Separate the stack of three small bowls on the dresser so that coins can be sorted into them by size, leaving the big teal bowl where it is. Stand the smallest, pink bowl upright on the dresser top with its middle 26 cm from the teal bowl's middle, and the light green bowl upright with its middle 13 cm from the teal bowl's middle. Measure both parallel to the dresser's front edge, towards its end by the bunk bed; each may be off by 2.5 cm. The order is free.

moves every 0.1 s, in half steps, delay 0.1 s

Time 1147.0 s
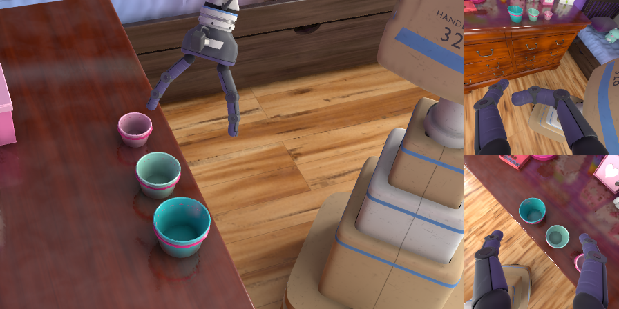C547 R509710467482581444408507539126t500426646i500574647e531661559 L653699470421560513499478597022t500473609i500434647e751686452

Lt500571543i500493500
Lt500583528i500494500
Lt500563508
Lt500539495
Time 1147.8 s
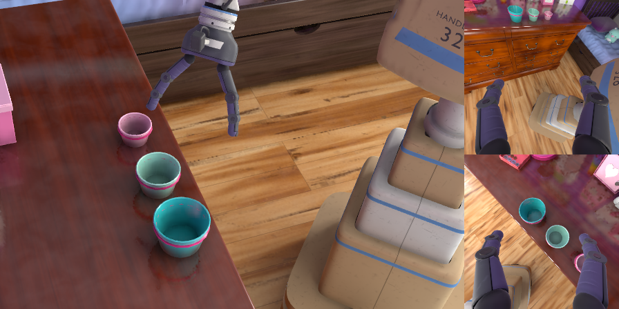C547 R509710467482581444408507539126t500426646i500574647e531661559 L653699470421560513499478597126t500574646i500426647e751686452

hold
hold
hold
hold
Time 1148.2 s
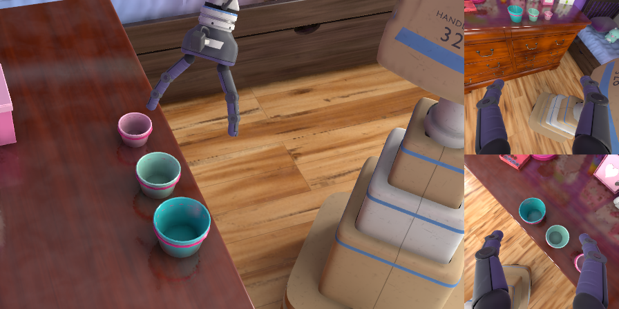C547 R509710467482581444408507539126t500426646i500574647e531661559 L653699470421560513499478597126t500574646i500426647e751686452

hold
hold
hold
hold
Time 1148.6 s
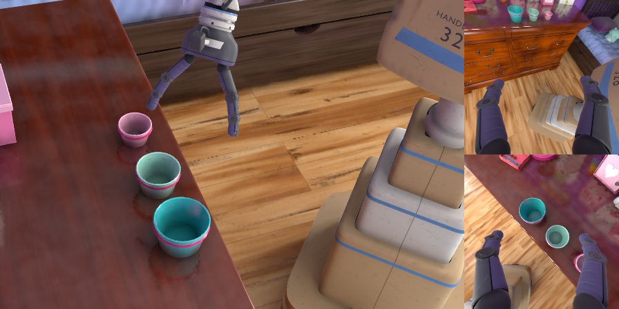C547 R509710467482581444408507539126t500426646i500574647e531661559 L653699470421560513499478597126t500574646i500426647e751686452

done
